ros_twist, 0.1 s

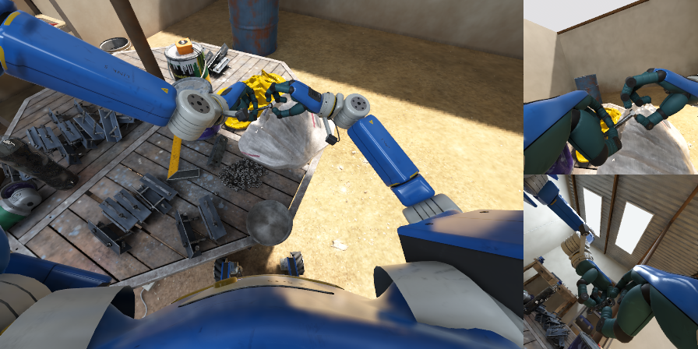R 549 -53 301, 22 87 -44, 5 44 90, 11, tips 18 28 106, 17 65 108, 7 43 74. L 555 -21 278, 23 -58 -78, -95 5 -32, 0, tips 18 -38 107, 19 -53 109, 7 -45 62. Camera 122 -6 635, 53 -4 -85, -7 -100 0

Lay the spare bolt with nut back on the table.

right_twist: {linear: {x: -0.007, y: 0.007, z: 0.002}, angular: {x: -0.45, y: -1.79, z: 0.91}}
right_gripper: {position: 0.010}
right_thumb: {thumb_x: 0.000, thumb_y: 0.000, thumb_z: 0.000}
right_index: {index_x: 0.000, index_y: 0.000, index_z: 0.000}
right_middle: {middle_x: 0.000, middle_y: 0.000, middle_z: 0.000}
left_twist: {linear: {x: 0.000, y: 0.001, z: 0.000}, angular: {x: 0.00, y: 0.00, z: 0.00}}
left_gripper: {position: 0.000}
left_thumb: {thumb_x: 0.000, thumb_y: 0.000, thumb_z: 0.000}
left_index: {index_x: 0.000, index_y: 0.000, index_z: 0.000}
left_middle: {middle_x: 0.000, middle_y: 0.000, middle_z: 0.000}
